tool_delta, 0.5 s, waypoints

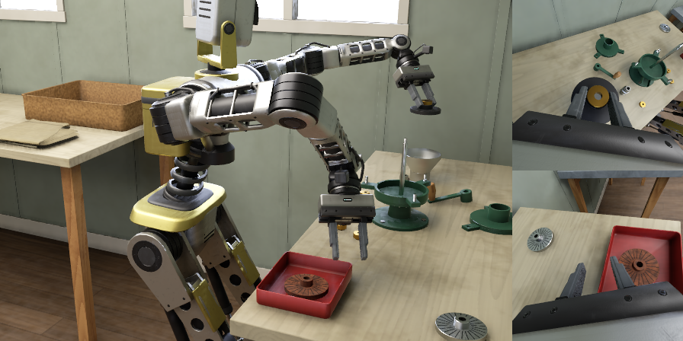R 189 544 1089, 1 71 -71, -100 -1 -3, 46. L 508 383 1767, 29 71 -64, -91 0 -40, 37. Base. Camera 1425, 0 32 95, 100 0 0

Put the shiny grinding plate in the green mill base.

R568333567511500491500 L501500498500500500488 B500500500
